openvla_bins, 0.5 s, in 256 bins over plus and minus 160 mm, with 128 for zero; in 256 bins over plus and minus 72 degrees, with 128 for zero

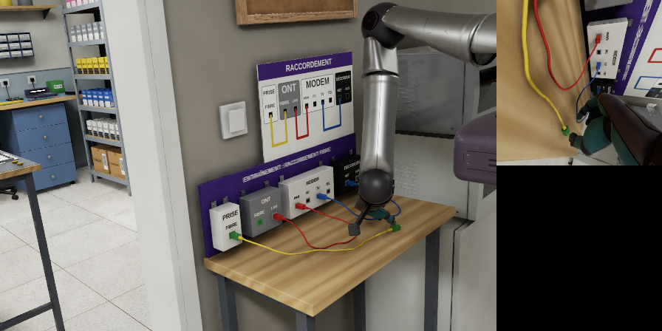R 352 138 1223, 69 50 53, -51 -19 84, 16, tips 15 25 124, 15 69 125, 6 43 74, -10 40 66, -21 40 59. Base. Camera 522, -8 -96 -26

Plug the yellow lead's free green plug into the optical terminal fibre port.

135 134 131 128 128 128 42 128 128 128 128 128 128 128 128 128 128 128 128 128 128 128 128 128 128
